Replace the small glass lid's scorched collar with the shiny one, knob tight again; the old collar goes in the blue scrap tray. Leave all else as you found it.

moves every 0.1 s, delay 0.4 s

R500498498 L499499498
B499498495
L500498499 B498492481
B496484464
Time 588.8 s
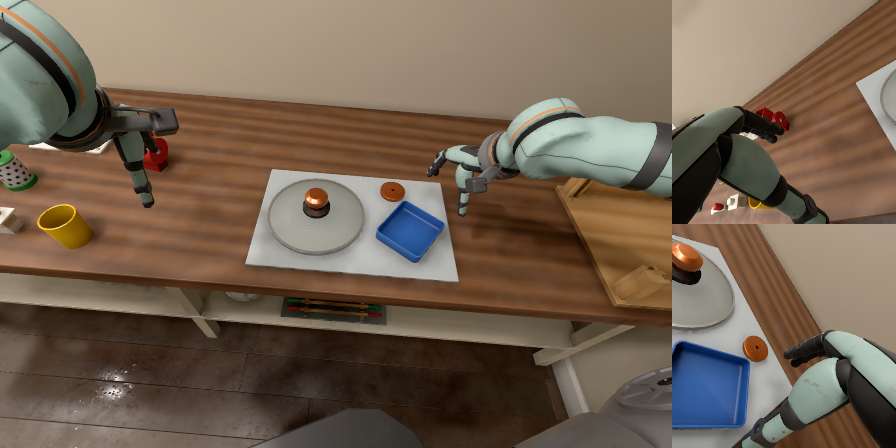C552 R554600346500600500467500594081t513490603i518589604m503590605e624545283 L445573323500600500533500405081t513510603i518411604m503410605e391554265

B495477450
B494473441
R504500500 B493473439
B493475443
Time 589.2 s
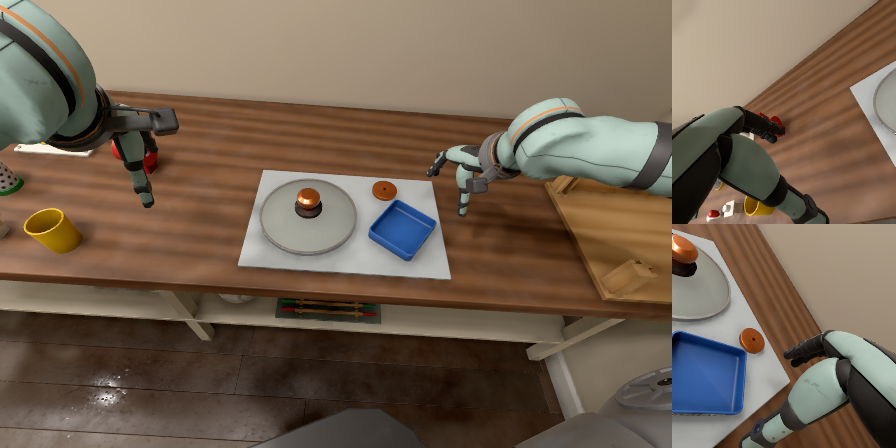C552 R555600346501600500467500594081t513490603i518589604m503590605e624544285 L445573323501600500533500405081t513510603i518411604m503410605e392554264

B495480454
B497487470
B498494487
hold
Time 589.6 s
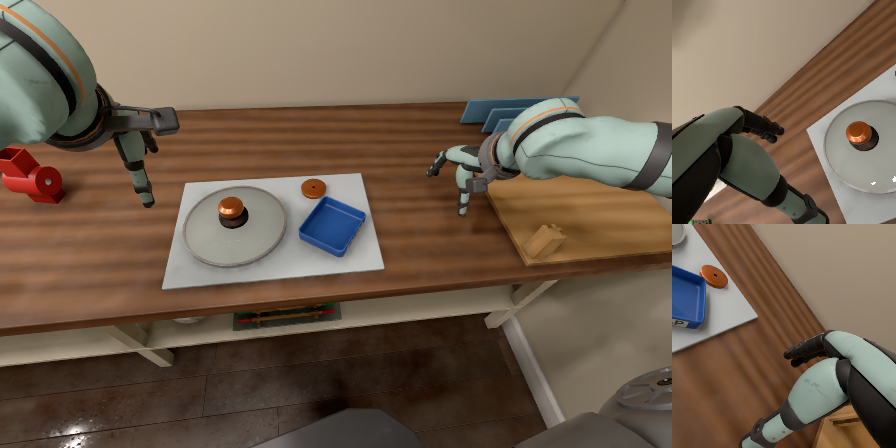C553 R554601346500600499467500594081t513490603i518589604m503590605e620544285 L445573323500600499533500405081t513510603i518411604m503410605e388554262

hold
hold
hold
hold
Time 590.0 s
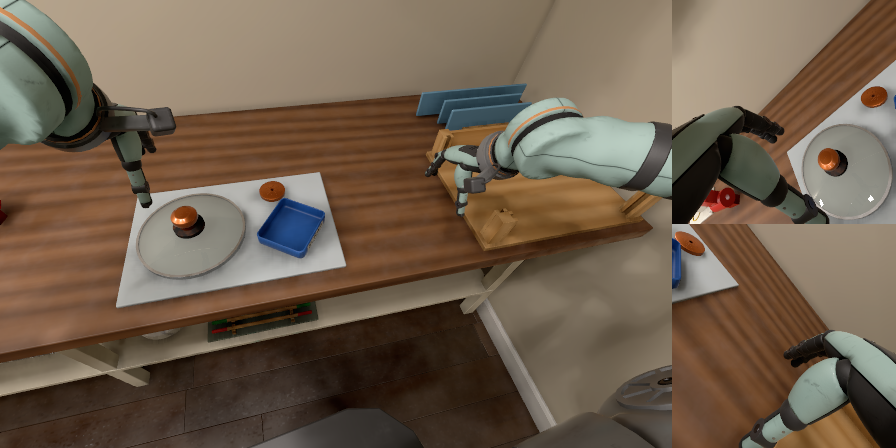C552 R553600346500600500467500594081t513490603i518589604m503590605e622545284 L444573323500600500533500405081t513510603i518411604m503410605e390554265

hold
hold
L498499498
hold
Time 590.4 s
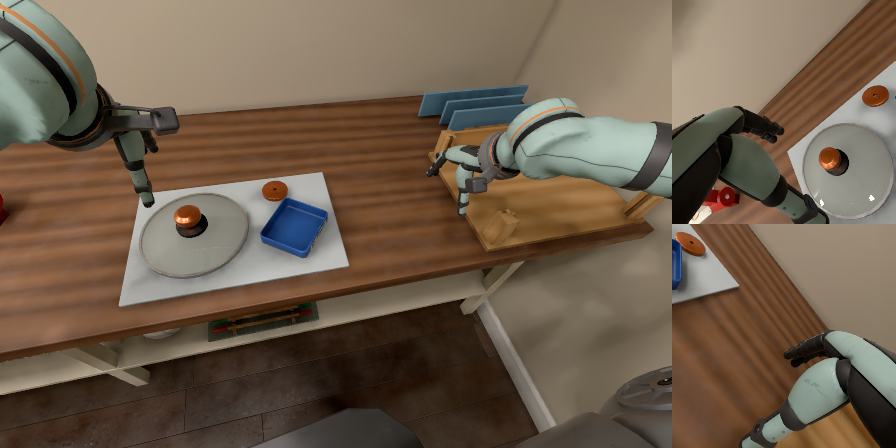C552 R554600346500600500467500594081t513490603i518589604m503590605e624545283 L445573323500600500533500405081t513510603i518411604m503410605e391554265

R499498498t500502501i500498501m500497500 L500499499t500498501i500502501m500503500
R494499497501498499500t500508501i500492501m500492500 L500500500500502500500t500492501i500508501m500508500
R486500495503495498500t500511501i500489501m500488500 L498503502500505500500t500489501i500511501m500512500
R473501492505492498500t500513500i500488500m500488500 L497508505500509500500t500491502i500506501m500504500
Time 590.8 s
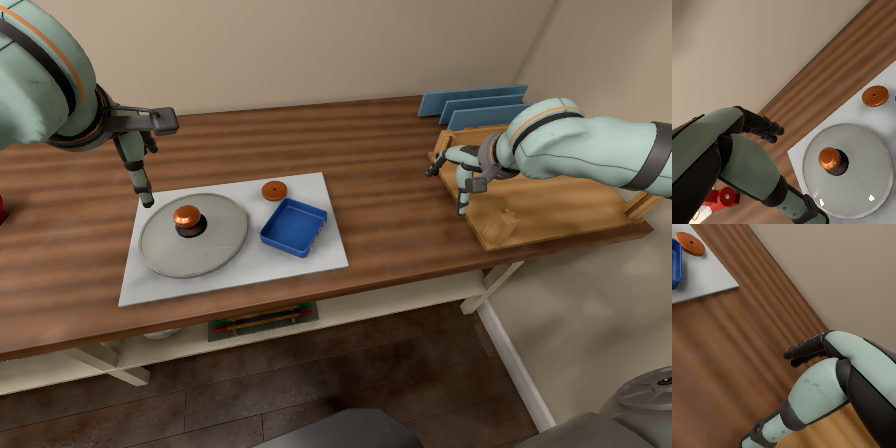C552 R554600346500600500467500594081t513490603i518589604m503590605e624545283 L445573323500600500533500405081t513510603i518411604m503410605e391554265

R462502490506489496500t500503500i500499500m500499500 L495512507500512500500t500499500i500500499m500501500
R455502488507486495500t500514500i500492500m500496500 L494515509500515499500t500499500i500501500m500501500
R451503487508485495500t500504500i500496500m500495500 L494517510501517499500t500486500i500509501m500506500
R450503486508485495500t500512500i500494500m500496500 L494518510501517500500t500501499i500502500m500502500
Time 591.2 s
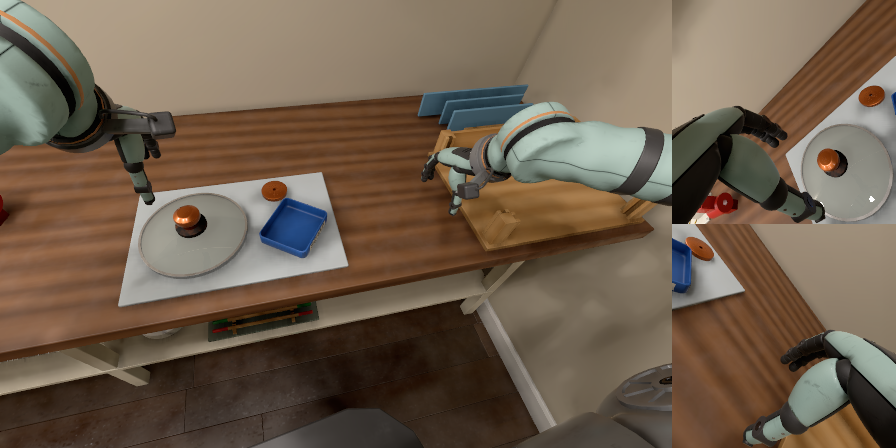C552 R550601345502600503462498593068t513499605i518579606m503580605e623548285 L444574324500600500527500404069t513501605i518421606m503420605e391556265

R450503486508484495500t500498500i500500499 L495518510501517501500t500499500i500502500m500501500e506528494
R450503486509484495500m500499500 L495517511501517500500t500505499i500497499e507525495
R451504486509485496500i500501500 L495517511501517500500e506520495
R451504486508485496500 L494517510501517500500e506517496
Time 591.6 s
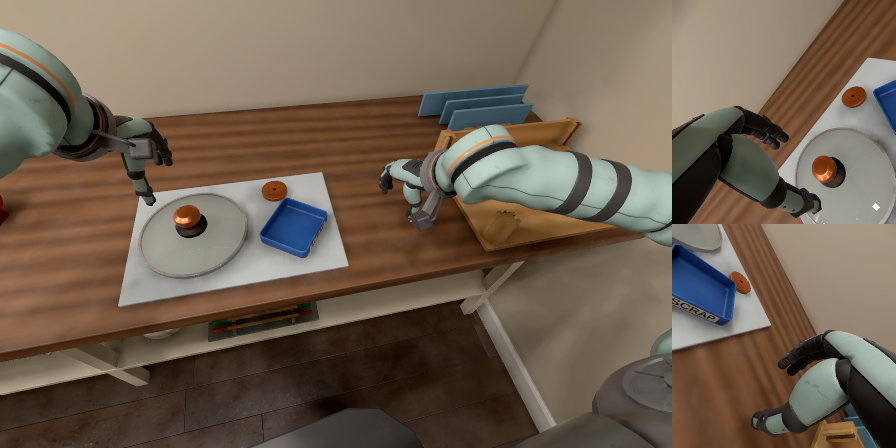C552 R530603340508599515444492582052t513509605i518572606m503574605e614564296 L442582329501600499504499400058t513494605i518425606m504423605e392569262

R452504486508485495500m500499500 L494517510500517500500
R452503486508484495500 L495518510500517500500
R452503486508484495500 L495519510501517500500
R452504486508485495500 L496523509501516500500
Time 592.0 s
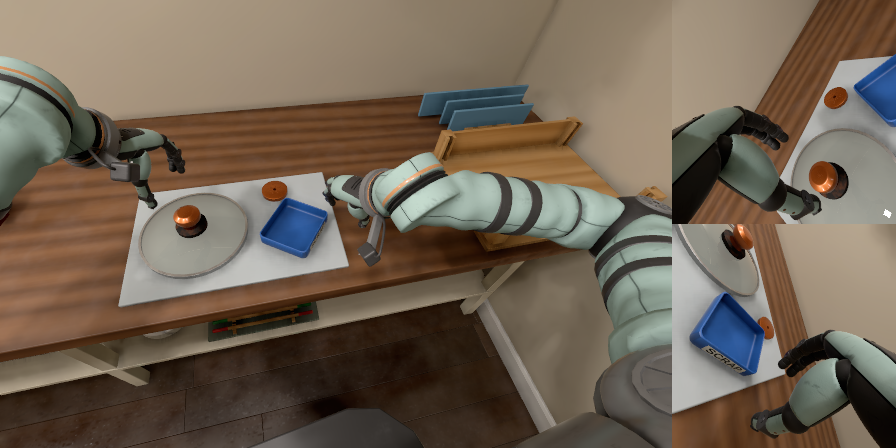C552 R508605335510595530425487565053t513507605i518572605m503573605e597577307 L440590334500600500478500402063t513498605i518423605m504422605e394579260

R452504487508485496500 L497524508500513501500
R452504487508484496500 L498520504500507501500
R452504487508484496500 L500514500
R453504487508485495500 L500506499501500500500
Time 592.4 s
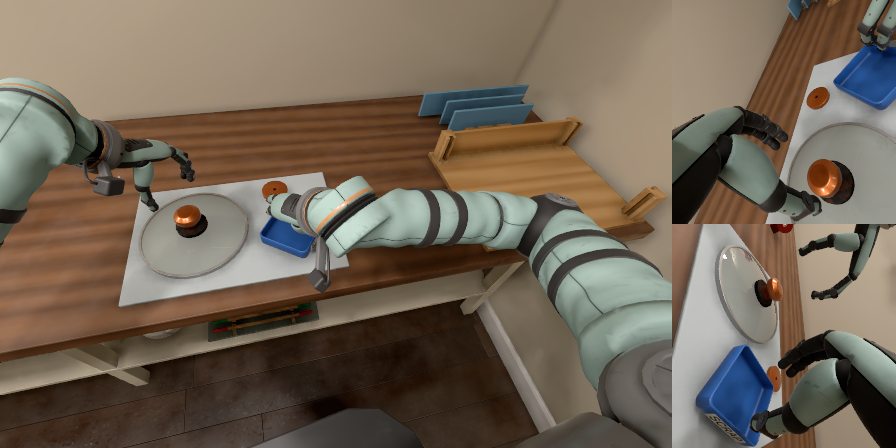C552 R487607330509590543411488544053t513507605i518572605m504572605e577584314 L438599339501600500454500411064t513499604i518423605m504422605e397584259

R453504487508485495500
R453504487508484496500e462489501
R454506488507484496500
R460510490506486496500
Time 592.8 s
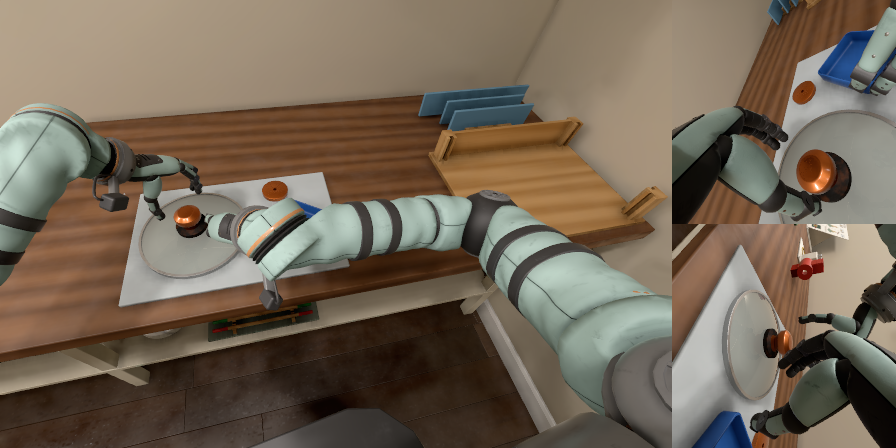C552 R465609325504583556403491521053t513507605i518572605m504572605e558586316 L437608341500600500446500416064t513499604i518423605m504422605e399588258

R468515492505489497500
R483516495503494499500
R496514498
R502508500 L502498499
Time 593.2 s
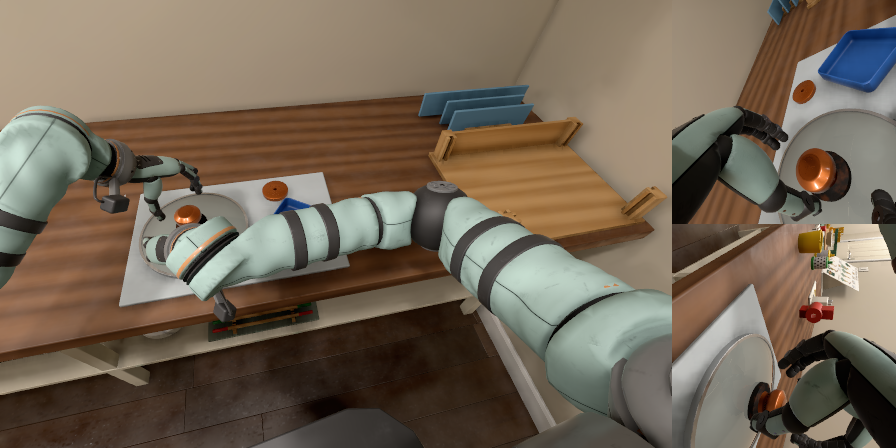C552 R444612320496575566400498497053t513507605i518572605m504572605e540582316 L437608341500600500446500416064t513499604i518423605m504422605e400588258

hold
hold
hold
hold
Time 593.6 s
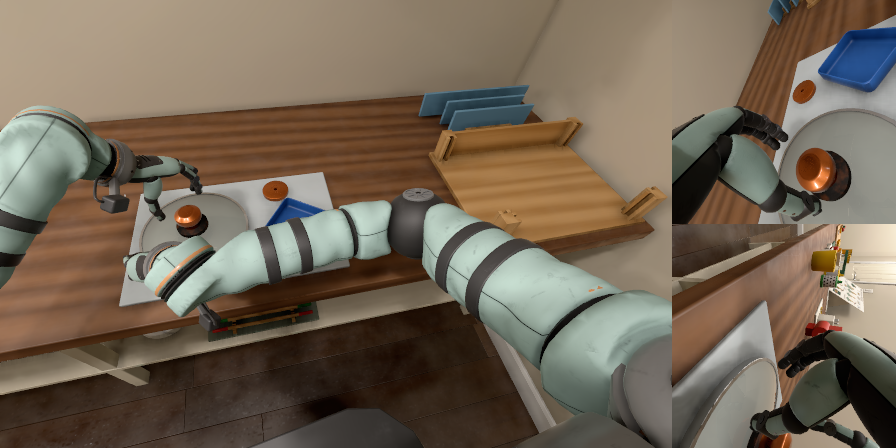C552 R437619318493572569401501489053t513507605i518572605m504572605e533583313 L437608341500600500446500416064t513499604i518423605m504422605e400588258

hold
R501497499 L502498499
R502497499 L502497498
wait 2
R501498499
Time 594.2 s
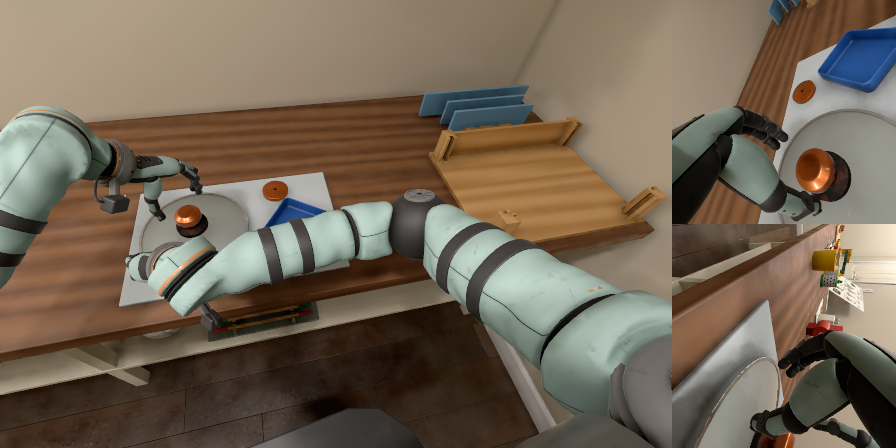C552 R437619318493573568401500489053t513507605i518572605m504572605e533584313 L437608341500600500446500416064t513499604i518423605m504422605e400589258

hold
R501499501 L502500499
R500501505 L502504499
R500504510 L502509499
R499507515 L502514499
R499509515 L501515499t500494500i500506500m500505500
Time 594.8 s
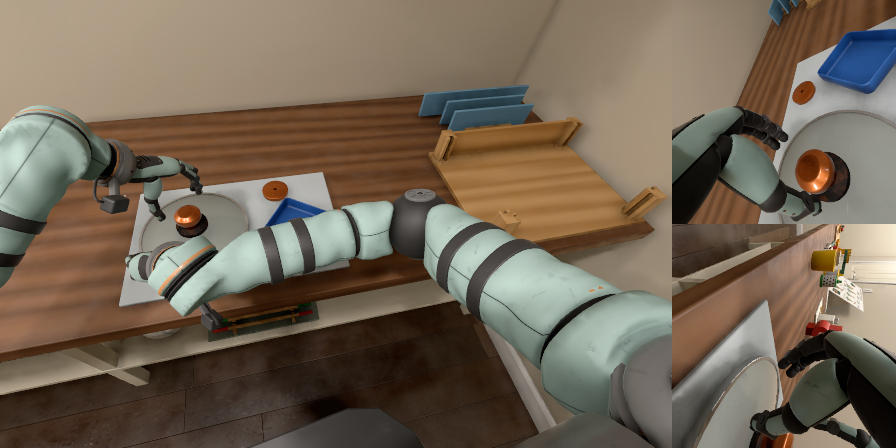C552 R437619318493573568401500489053t513507605i518572605m504572605e533584313 L437608341500600500446500416064t513499604i518423605m504422605e400588258

R500509508 L501513499t500489500i500511500m500511500
R501508501 L501508499t500487500i500512500m500512500
R501507497 L501502499t500488500i500512500m500512500
R501510497 Lt500498500i500502500m500501500
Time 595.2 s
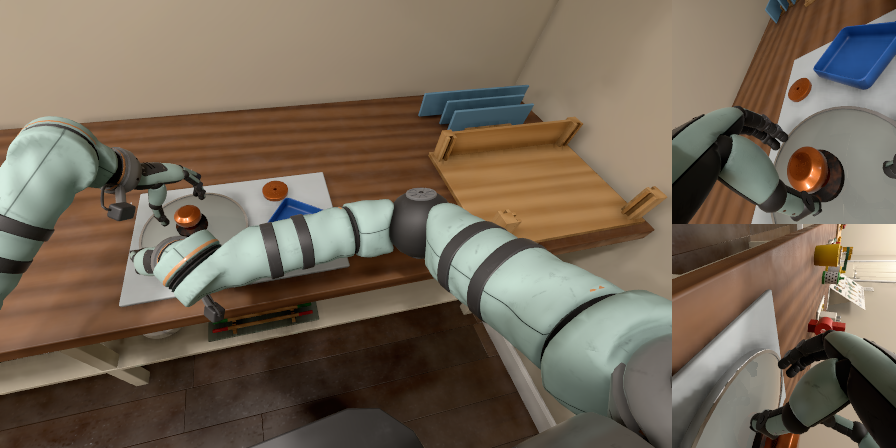C552 R436621323493573568401500489053t513507605i518572605m504572605e534584314 L438612341500600500446500416064t513499604i518423605m504422605e400591257

R502512497t504500500 Lt501488498i500509499m500502499
R502512498t507501500i503500500 Lt502475494i499517497m500506498
Rt510500501i505499501 Lt503468490i499522494m500509497
Rt513501501i506498501 Lt503470491
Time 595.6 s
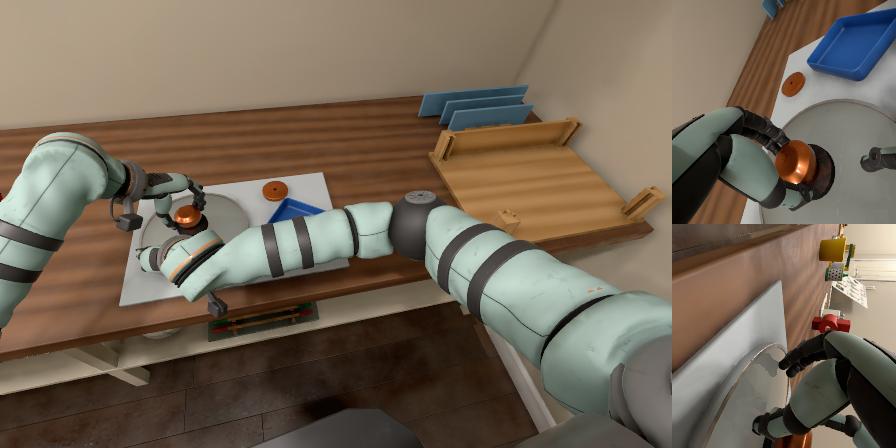C552 R436624325493572569401500489053t509506604i516572605m504572605e533585313 L438616341500600500446500416041t513488605i518433605m504435605e401593256

Rt514501501i507498501 Lt504467489i500525493m500512497
Rt516501501
Rt517502501i508497501 L500499501500497500500
R501510500498500498500t519502501i508497501 L501499501500491500500
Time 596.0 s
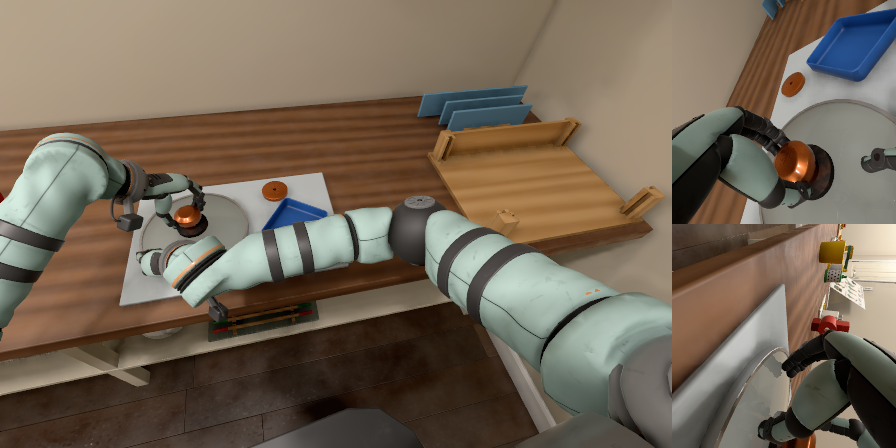C552 R436625324491572569401499489054t504506604i513573605m503572605e533586313 L437616341500600500446500416038t512485604i517434605m503436605e401593257

Rt520502501i508496501 L501500501500482500500e505507498
Rt521503500i508496501 L501500501500472500500t504467489i499522494m501510497
Rt511504501i505497501m500499500 L501500501500462500500t504468490m501509498
Rt507509500i503495500m500497499 L501500501500454500500t504469491i499521495
Rt506514500i502491500m500496499 L501500501500449500500t505470491e529513511
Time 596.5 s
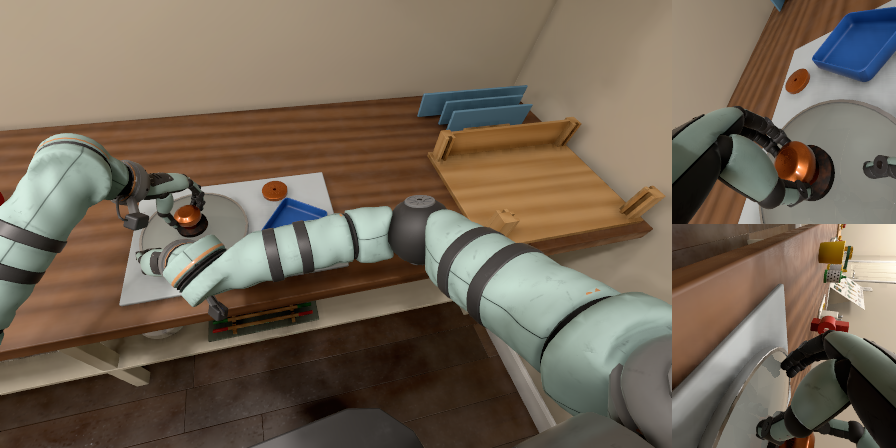C552 R435625325491572569401499489055t506505604i515574605m503572605e533586313 L437616342500600500455500411037t512486605i518435605m503437605e401593257

Rt507515500 L500500502500447500500i498520495
Rt508513500 L501500502500451500500t505471491
Rt509508500i504492500m500500501 L501500501500461501500e538505514
Rt509505501i504494501m500501501 L501500501500473501500t506471492i500519496m500508498e522499511
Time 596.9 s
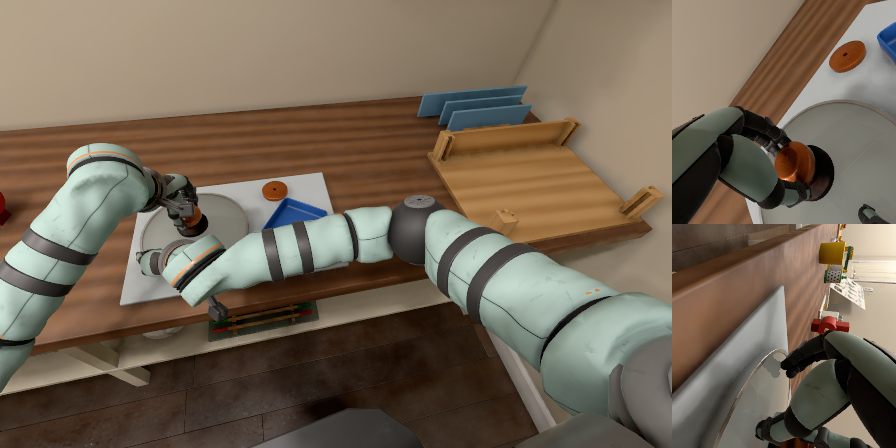C552 R435625324492572569401499489055t505505604i514574605m503571605e533586314 L437616342500600499514499401037t511486605i519435605m503436605e405597258

Rt509503501i504495500 L500500501500487501500
Rt509502501m501501500
Rt509501502i504496501
Rt509500501m500501500 Lt506472492
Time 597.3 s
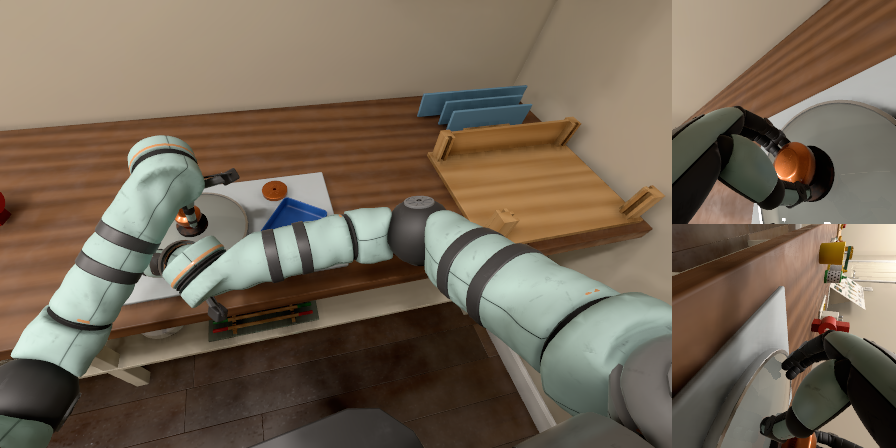C552 R435625324492572569401499489050t504509603i513574605m503569605e533586313 L437616342501600500571499430038t511486604i517436605m503437605e422601264

Ri504497501m500501500 L501499501t503484497i499510498m500504499
Lt500498500i500501500m500501500
Rt509500501 L501498501t500501500i500499500m500499500
Lt500501500i500499500m500499500e496497501
Rt509499501 L501497500t500502500i500498500m500498500
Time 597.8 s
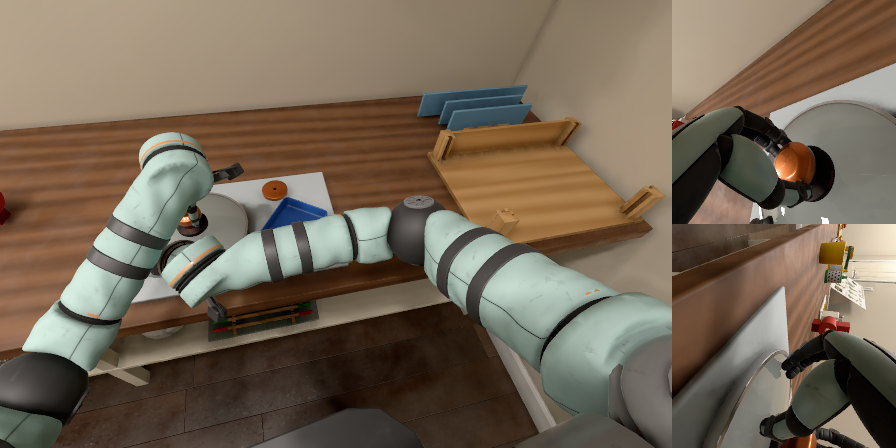C552 R435625324492572569401499489051t504508604i513574605m503570605e533586313 L437616342500600500576500435038t512486604i518436605m503437605e424601265

L500497500t500503500i500498500m500498500
L498497502t501507500i500493500m500492500
L494495505m501493500
R502509503 L494496510500502500500t501504500i500497500m501496500
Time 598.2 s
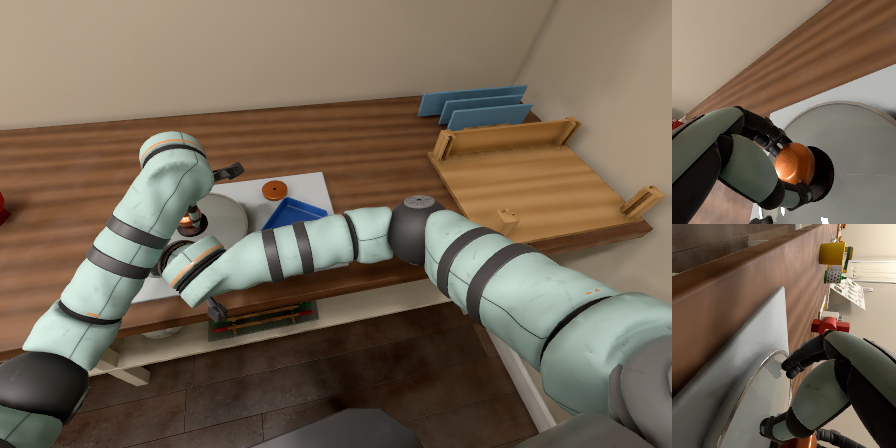C552 R435625324491572569401499489052t504508603i513574605m503571605e533586313 L438616342500600500576500435042t511488605i518434606m503435605e424600265

L499499516500506500500t501501500
L500501519500509500500t501498500
L496501519500510500500t502495500
L492501516501510499500t501491501
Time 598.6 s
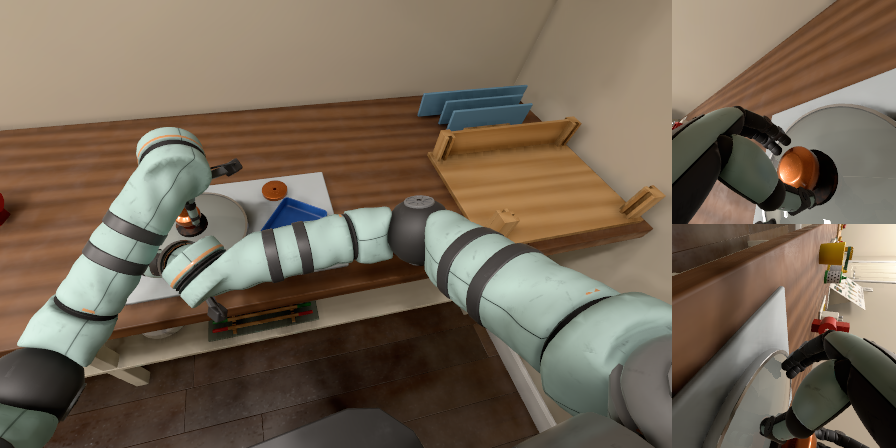C552 R435625324491572569401499489052t504508603i513574605m503571605e533586313 L437614342500600500576500435053t512494605i518428606m503428606e423599266

L487501512501510500500t499490501
L485501506500511500500t496489500
L484502499500511500500t492491500e479496492
L486502492500511500500t491495500
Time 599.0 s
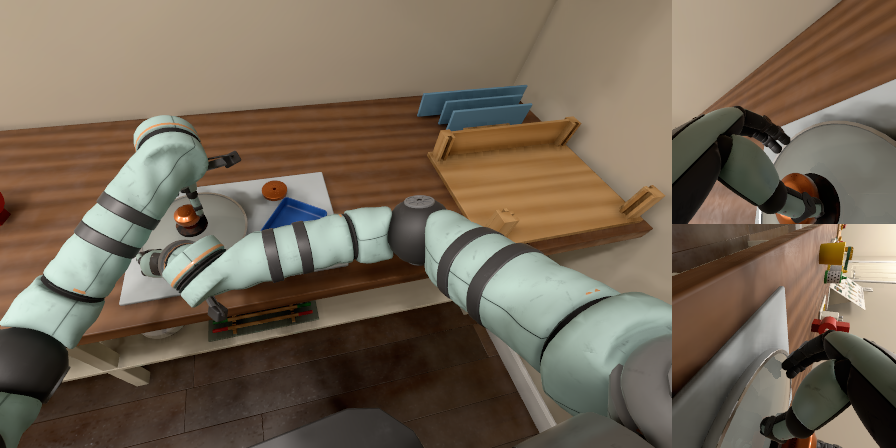C552 R435625324491572569401499489051t504509603i513575605m503571605e533586313 L436614350500600499567500426061t515501604i518427606m503428605e420593270

L491502487500511500500t489501500
L497502485500511500500t490507500
L505502485500511500500t491512500
L512502488500511500500t496514500
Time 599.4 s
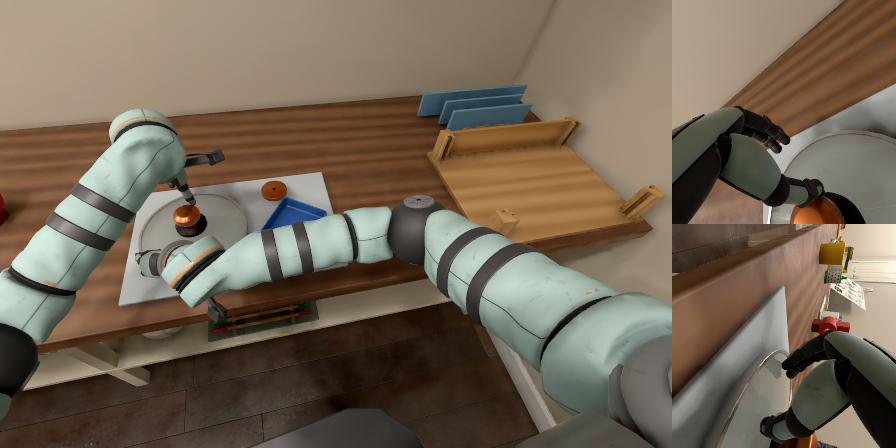C552 R435625324492572569401499489051t504509603i513575605m503571605e533586313 L431614353500600500556500417048t521488604i518427606m503428605e413590268

L517500492500511500500t501513500
L520500497500510500500t504511500
L520500504500510500500t507507501
L517500510500510500500t510502501
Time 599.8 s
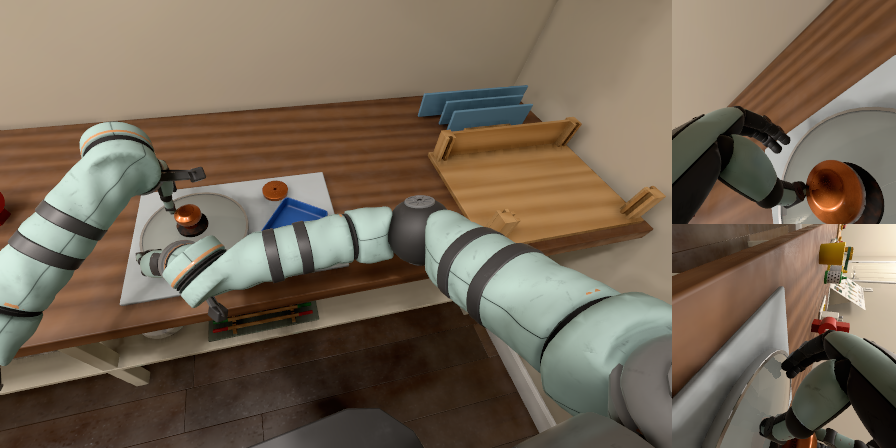C552 R436625324491572569401499489052t504508603i513574605m503571605e533586313 L430614347500600500542500409044t507484604i518427606m503428605e407592263

L513500515500510500500t511498501
L507500518500510500500t509493501
L500501518500510500500t504491501
L494500515500510500500t499490500
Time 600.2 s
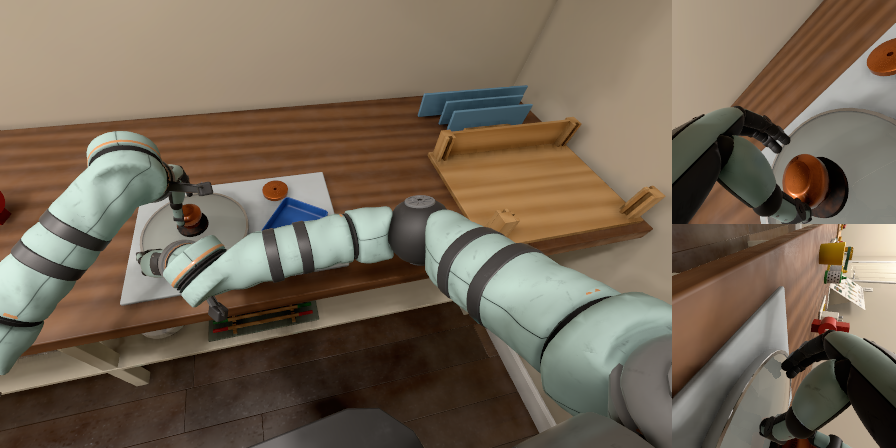C552 R436625324491572569401499489052t504508603i513574605m503571605e533586314 L438614346500600500526500404060t504501603i518427606m503428605e407593263

L488500510500510500500t496490500
L485500504500511500500t495492500
L484501497500511500500t492497500
L487501490500511500500t491503501
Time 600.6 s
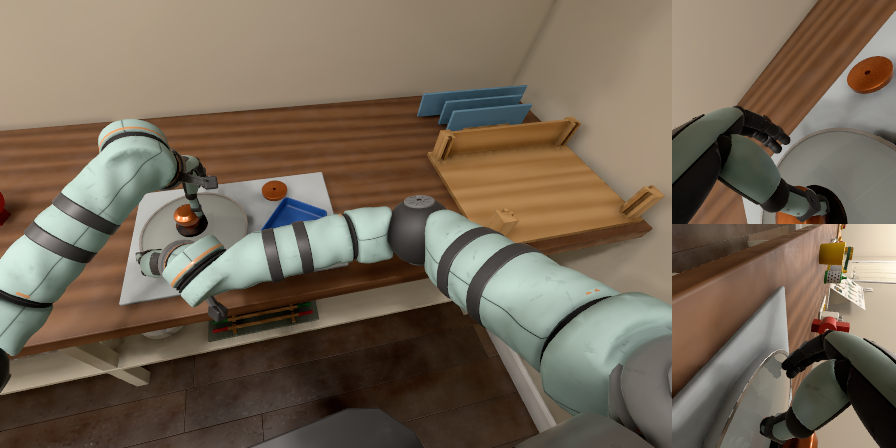C552 R435625324491572569401499489052t504509603i513574605m503571605e533586313 L441614352500600500512500401061t520501604i518427606m503428605e409590266

L492501485500511500500t489509501
L498501483500511500500t488516501
L505501482500511500500t493521501
L513501485500511499500t500520500
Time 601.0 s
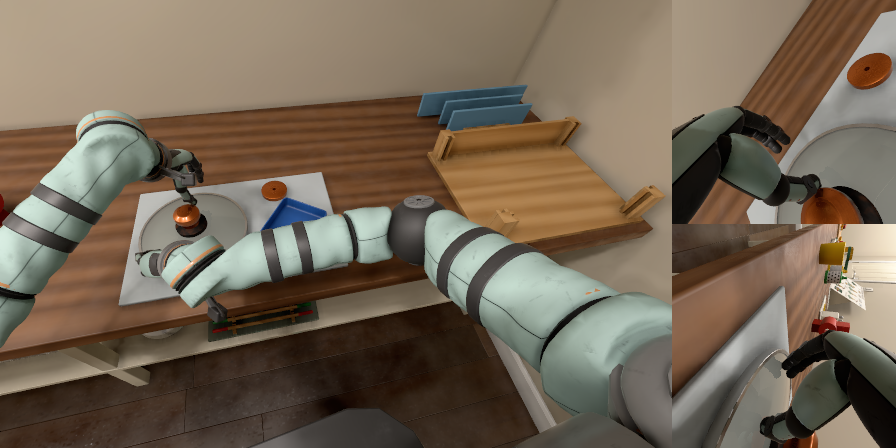C552 R435625324491572569401499489052t504509603i513574605m503571605e533586313 L436614354500600500496500400044t521484603i518427606m503428605e406587266

L518501490500510499500t504515500
L520500496499510500500t507508500
L519500503499510500500t508502501
L515500509500510500500t508498501
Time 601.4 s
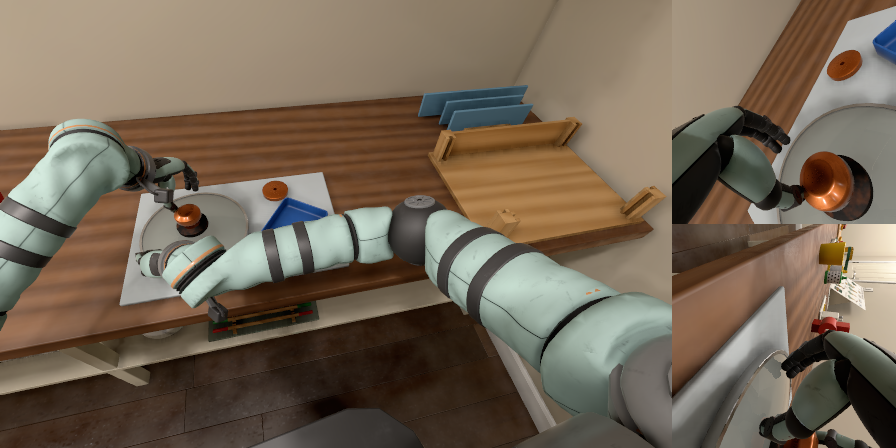C552 R436625324491572569401499489052t504508603i513573605m503571605e534586313 L436614348500600500480500402048t503488603i518427606m503428605e401589261

L511500513500510500500t506493501
L506500515500510500500t502490501
L499500516500510500500t497488501
L492501514500511500500t495489500
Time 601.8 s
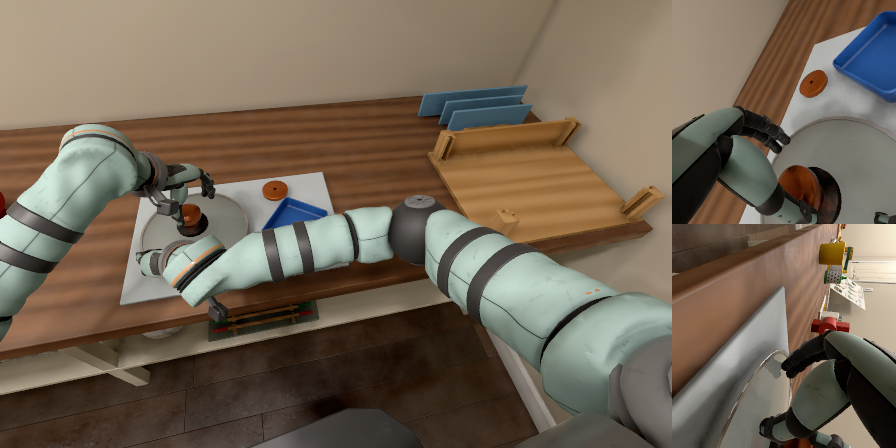C552 R435625324491572569401499489052t504508603i513574605m503571605e533586313 L443614346500600500465500406065t509505603i518427606m503428605e402589262

L486501509501511500500t492491500
L483502502501511500500t488497500
L483502495500511500500t489503500
L486502489500510500500t487509500
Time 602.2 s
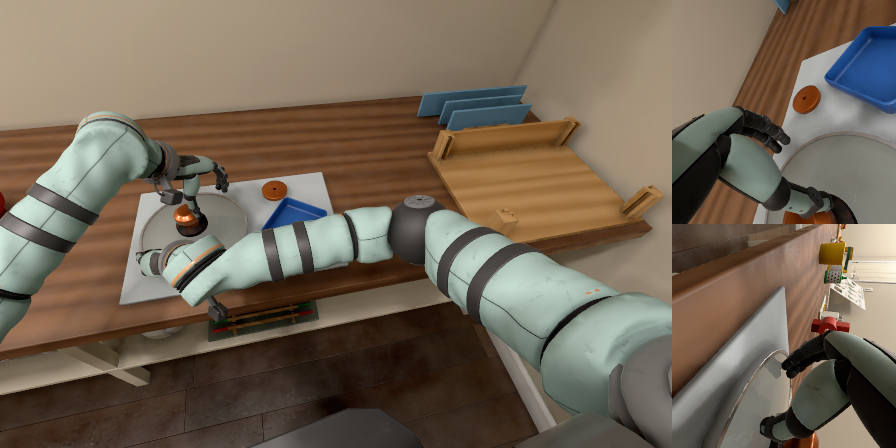C552 R435625324491572569401499489052t504509603i513575605m503571605e533586314 L446614351500600500452500413060t524500604i518427606m503428605e406587267

L489503484500510500500t489515501
L496503480500511500500t496519501
L503502480500511500500t501517501
L510502483499510500500t505512501
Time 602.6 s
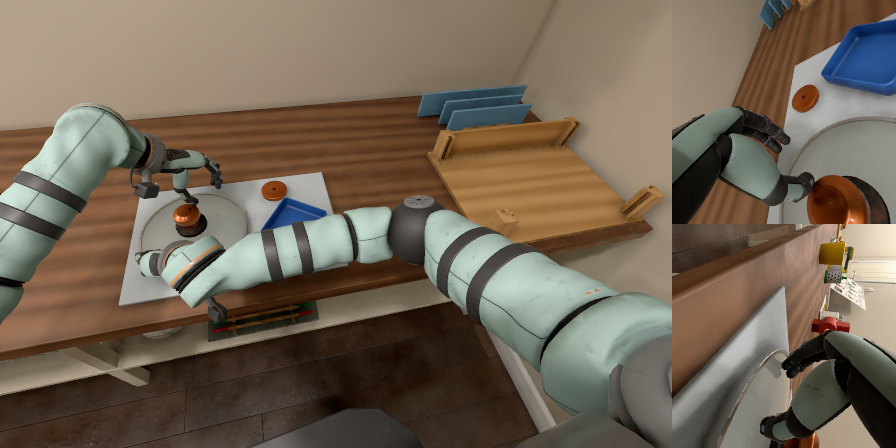C552 R435625324492572569401499489052t504509603i513575605m503572605e533586313 L441613352500600500438500422040t516480603i518427606m503428605e405584267

L516501488499510500500t508506501
L519500495500510499500t510501501
L520500502500510499500t510496501
L517500508499510500500t506492501
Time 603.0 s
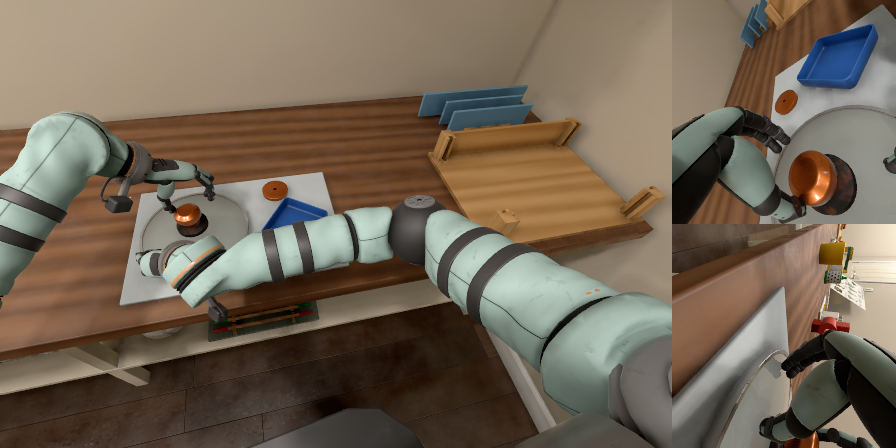C552 R436625324491572569401499489052t504508603i513573605m503571605e534586313 L440614345500600501426500433056t501496603i518427606m503428605e402586263

L512500514499510500500t501490501
L505500517500510500500t497490500
L496500517501510500500t492491500
L488501514501511500500t489495500
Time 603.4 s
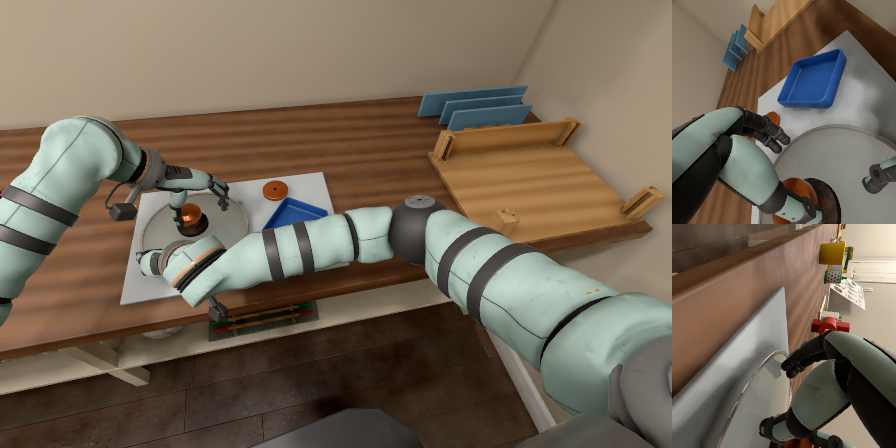C552 R436625324491572569401499489052t504508603i513573605m503571605e534586314 L448614342500600500417500445065t514505604i518427606m503428605e404587265

L483501509500511500500
L481501501500511500500t491506500
L480501493500510500500t493510500
L483501486500510500500t497512501
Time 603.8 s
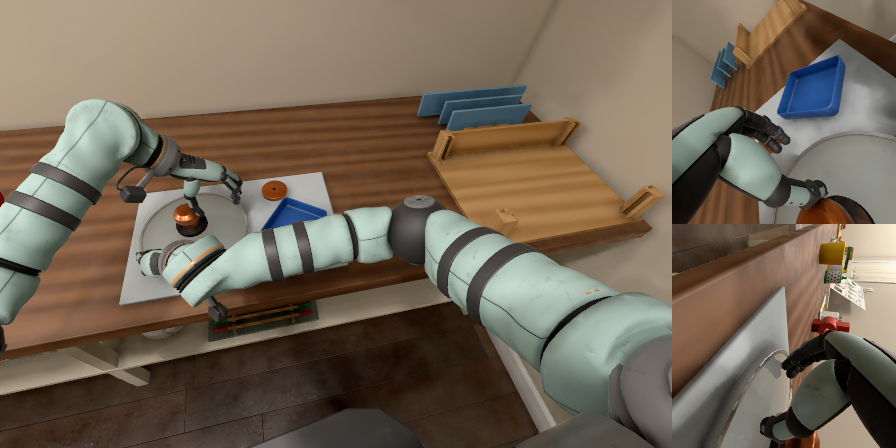C552 R435625324491572569401499489052t504509603i513575605m503571605e533586314 L450614348500600500410500457050t522490604i518427606m503428605e410583272

L489500481500510500500t502512501
L492501482500508500500t507496501i500504500m500505500
L491502490t508501501i500509500m500511500
L490503497t506499501i499502500m500502500
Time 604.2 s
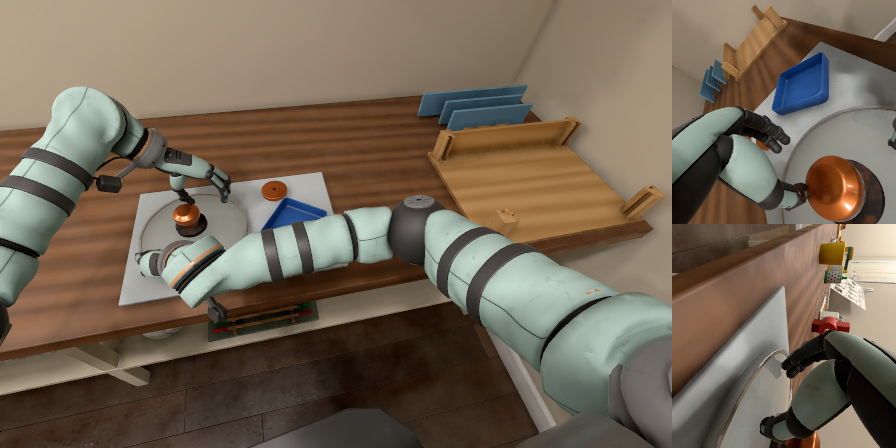C552 R435625324491572569401499489052t504509603i513574605m503571605e533586313 L443614348500600500404500473046t508486603i518427606m503428605e411579274

Lt504488499i499507499m500504499
Lt503473496i499514497m500506498
Lt500502500i500502500m500502500
Lt500497500i500504500m500501500
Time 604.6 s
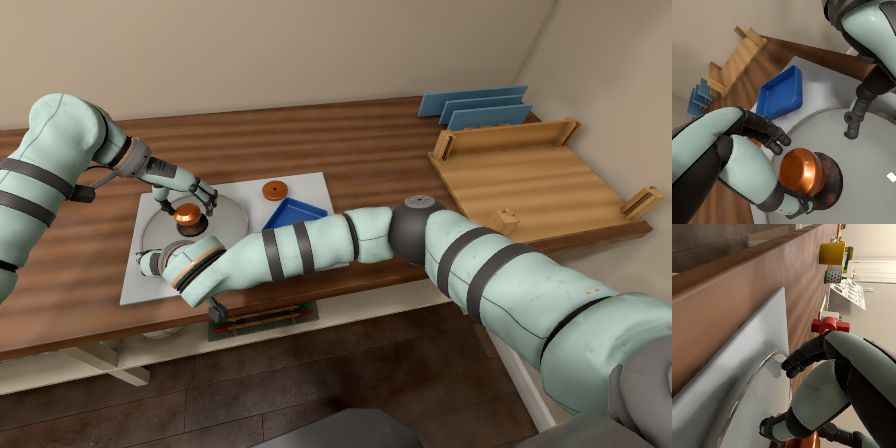C552 R436625324491572569401499489052t504508603i513574605m503571605e533586313 L439614342500600501401500484049t509494605i518431606m504432606e407581270

Lt501483497i500512498m500505499
Lt503468491i500519495m500509497
L499501501t503466489i499522494m500511497
L499501502t503466489i499523494m500512497
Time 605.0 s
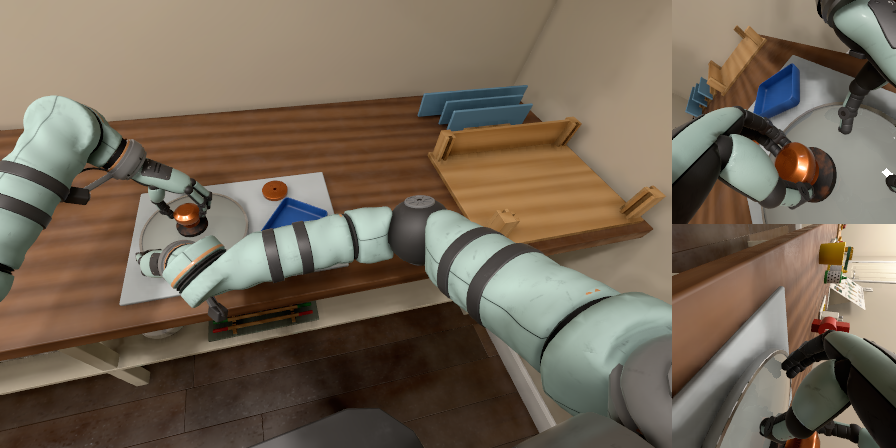C552 R435625324491572569401499489052t504508603i513574605m503571605e533586313 L438615342500600500401500484040t513488605i517435605m503435605e407581270

L499501502t503469490i499522494m501511497
Lt502471492i499521495m501510498
Lt501475493i499518496m501509498
Lt501479495i499515496m500508498
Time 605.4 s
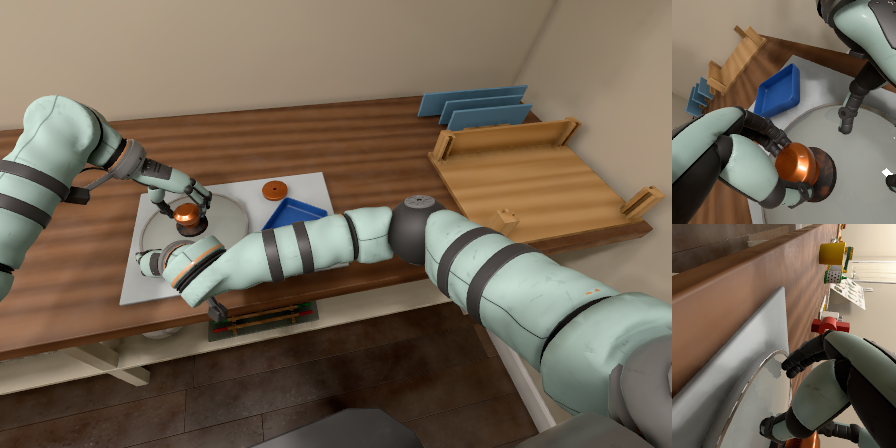C552 R435625324491572569401499489052t504508603i513574605m503571605e533586313 L438615342500600500401500484037t513486604i518436605m503436605e407581270

L499502501500494500500t500483497i499513498m500506499
L499502501500486500500t500485497i499512498
L499501501499472500500
L499502501499458501500t500483497i499513498
L499502501500452500500t501479496i499515497m500507498e484517475
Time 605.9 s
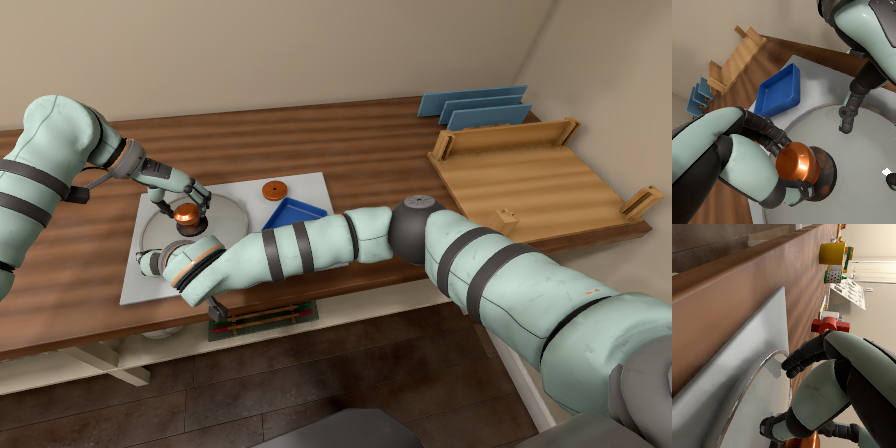C552 R435625324491572569401499489052t504508603i513574605m503571605e533586314 L438615342500600500401500484037t513486605i518436605m504436605e407581270

L499501500501450500500t501476494i499517496m500508498
L499501501500449500500t501475494e495512486
Re500498500 L499502501500450500500
L500502501500450500500
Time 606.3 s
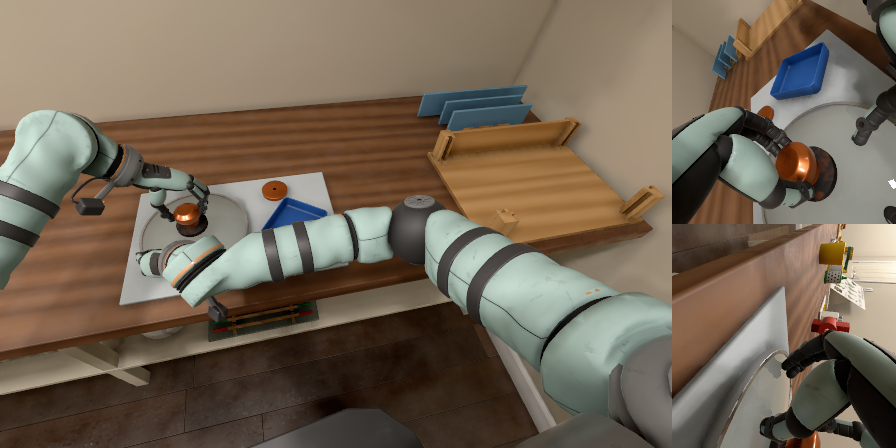C552 R435625324491572569401499489052t504508603i513574605m503571605e533586313 L438615342499600499416499446038t513487604i518436605m503437605e401586263

L500501501500449500500t501476494
L499501501500449500500e528513513
L500501501500450501500
L500501501500456501500t502477495i498515497
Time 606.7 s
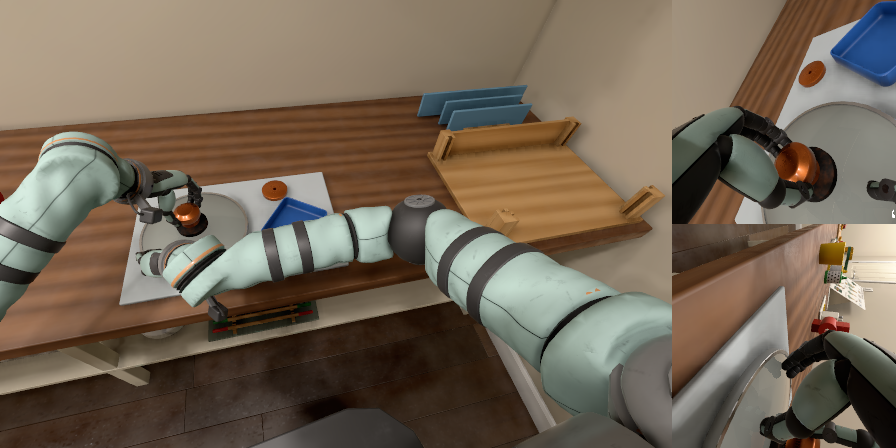C552 R435626324491572569401499489052t504508603i513574605m503571605e533586314 L437615342500600499476499403037t513487605i519436605m503437605e399591258

L500501500501466501500
L500500500500479501500
L499499501500491501500t502478495m501507498
L499498501i499514497
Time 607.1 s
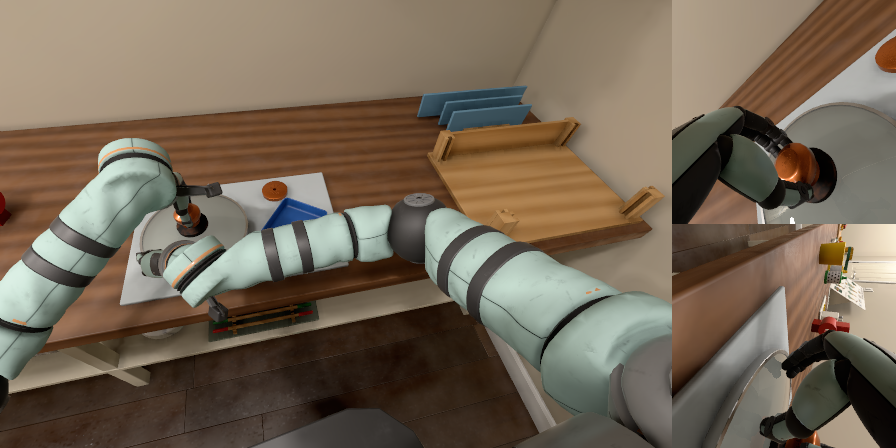C552 R435626324491572569401499489052t504508603i513574605m503571605e533585314 L437615342501600499549499413037t513487604i519437605m503437605e410595263

L500497500t502479496m501506499
L500497500
hold
hold
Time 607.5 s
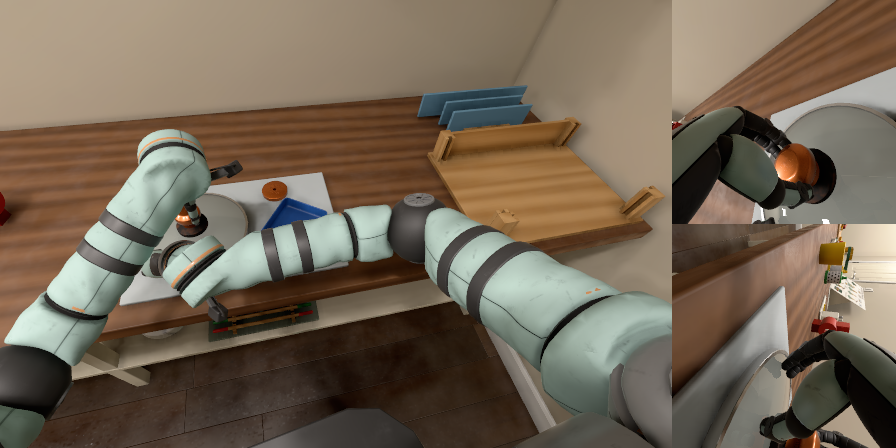C552 R435626324491572569401499489052t504508603i513574605m503571605e533585314 L437615342500600500576500435038t512487605i517437605m503437605e420598266

L500495501t502480496i500513497
L499490500
L498483500500501500500t502479496
L496479499500504500500e497494504
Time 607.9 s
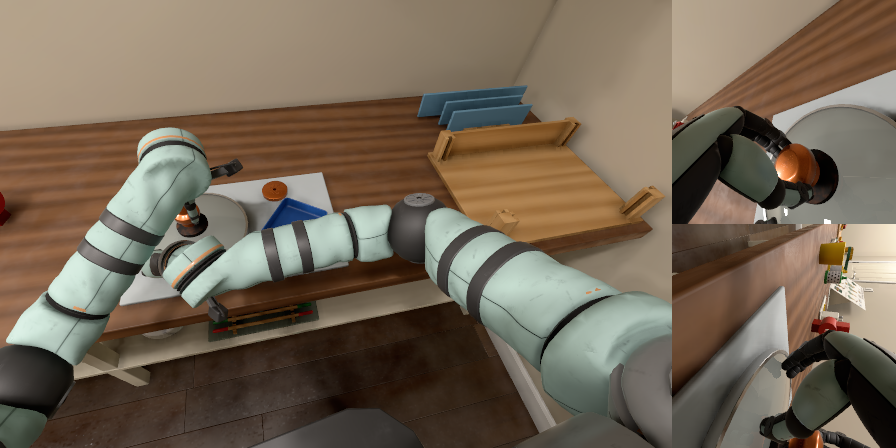C552 R435626324491572569401499489052t504508603i513574605m503571605e533585314 L437614342500600500576500435038t512487605i517437605m503437605e421598266

L491483496499509500500e484494498
L484490494499515500500
L481495493500517500500
R502508502 L481498492500518499500
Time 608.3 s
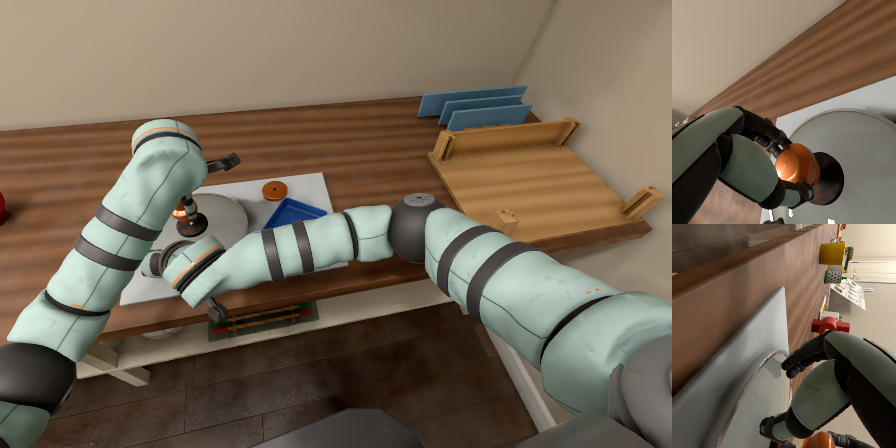C552 R435626324491572569401499489052t504508603i513574605m503571605e533585314 L437610342500600500575500434038t512487605i518437605m503437605e422597267

R502502502 L481499492499518499500
R502495502498501499500 L482498493500518500500
R502487502495504500500i503497500 L482497492500518500500
R501480501491507501500 L483496490500518500500t503478495i499514497
